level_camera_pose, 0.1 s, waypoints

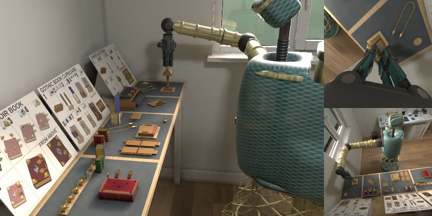R 32 484 1997, -1 100 0, -46 -1 89, 15. Base. Camera 658, 0 36 93, 100 1 0
R508621749499600500454499589015 B500500500

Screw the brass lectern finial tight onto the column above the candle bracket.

R508621749499600500404499527015
